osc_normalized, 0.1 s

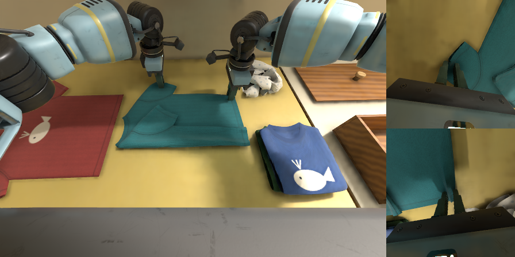R 604 -135 14, 0 0 -100, 100 5 0, 14. L 669 124 15, 1 -1 -100, -100 -6 -1, 15. Base. Head 0 58. Camera 223 0 396, 53 0 -85, 0 -100 0

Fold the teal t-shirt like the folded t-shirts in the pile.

[-0.006, -0.006, 0.000, 0.000, 0.000, 0.000, 0.82, -0.006, 0.005, 0.000, 0.000, 0.000, 0.000, 0.79, 0.000, 0.000, 0.000, 0.000, 0.000]
